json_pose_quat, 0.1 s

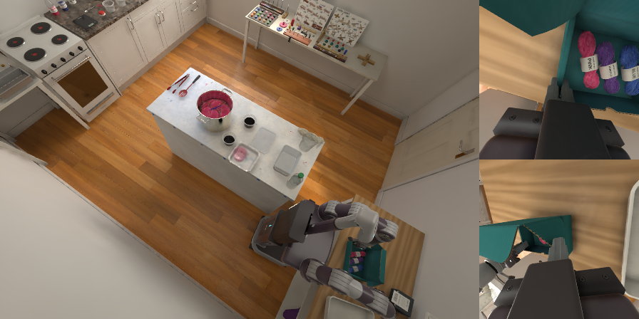R 506 -107 190, 17 46 -87, 15 -88 -44, 0. L 415 158 68, 20 2 -98, 7 -100 0, 9. Base. Camera -472 -309 1635, -11 39 -91, 89 44 8
{"right": {"position": [0.506, -0.107, 0.190], "rotation": [0.234, -0.965, -0.054, -0.102], "gripper": 0.000}, "left": {"position": [0.415, 0.158, 0.068], "rotation": [0.006, -0.994, -0.037, -0.100], "gripper": 0.009}, "base": [0.000, 0.000, 0.000]}

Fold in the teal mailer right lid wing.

{"right": {"position": [0.493, -0.086, 0.187], "rotation": [0.286, -0.952, -0.059, -0.095]}, "left": {"position": [0.415, 0.157, 0.061], "rotation": [0.003, -0.995, -0.032, -0.099], "gripper": 0.000}}
